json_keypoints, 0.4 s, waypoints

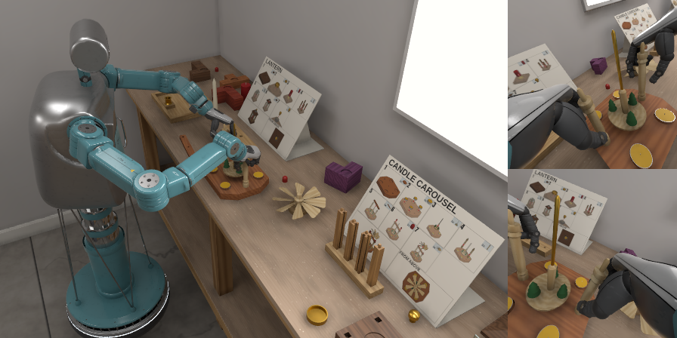R 572 -233 120, -8 35 -93, 96 26 2, 23, tips 15 20 124, 16 73 126, 6 43 74. L 528 -67 120, -1 -38 -93, -100 8 -3, 23, tips 15 -20 124, 15 -73 125, 7 -44 74. Base. Camera 298 -1543 1084, 18 79 -59, 97 -22 0
{"right": {"points": [581.6, -275.0, 231.6, 551.2, -238.3, 119.3, 593.0, -226.8, 120.1], "thumb": [15.5, 20.0, 124.2], "index": [15.7, 73.2, 125.7], "middle": [6.4, 43.5, 74.1]}, "left": {"points": [529.0, -21.4, 230.8, 506.6, -64.8, 119.1, 550.0, -68.5, 120.3], "thumb": [15.1, -20.0, 124.3], "index": [15.4, -73.5, 125.1], "middle": [6.6, -43.5, 73.6]}, "base": [0.0, 0.0, 0.000]}

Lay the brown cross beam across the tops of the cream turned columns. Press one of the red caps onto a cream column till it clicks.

{"right": {"points": [584.5, -287.1, 262.7, 553.6, -250.6, 150.5, 596.4, -238.9, 151.3], "thumb": [15.6, 19.6, 124.3], "middle": [5.7, 43.5, 74.4]}, "left": {"points": [529.3, -8.9, 262.2, 506.7, -52.3, 150.5, 549.8, -55.9, 151.6], "thumb": [15.2, -19.8, 124.3], "index": [15.3, -73.5, 124.9], "middle": [6.6, -43.5, 74.6]}, "base": [0.1, 0.0, 0.000]}
